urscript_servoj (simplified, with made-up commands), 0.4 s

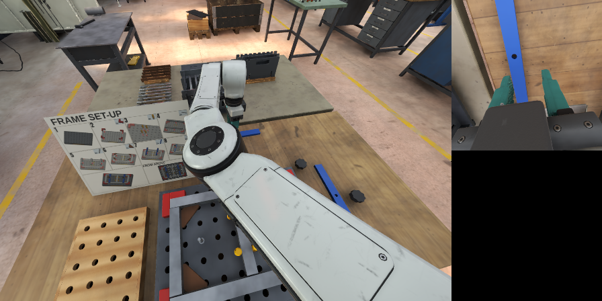R joints -33 72 78 48 -70 -87 72, 957 57 71, -1 0 -100, -100 -7 1, 44. Torso joints 523. Base. Head -12 55. Camera 513 180 543, 56 -12 -82, -21 -98 0
servoj([-0.5770, 1.2625, 1.3672, 0.8351, -1.2152, -1.5204, 1.2653])
rq_move(134)
set_torso([0.523])
set_base([0.000, 0.000, 0.0000])
set_head([-0.2080, 0.9605])

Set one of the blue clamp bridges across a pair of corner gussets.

servoj([-0.4658, 1.2615, 1.3407, 0.6471, -1.2045, -1.4601, 1.4048])
set_base([0.000, 0.000, 0.0002])
set_head([-0.2059, 0.9611])
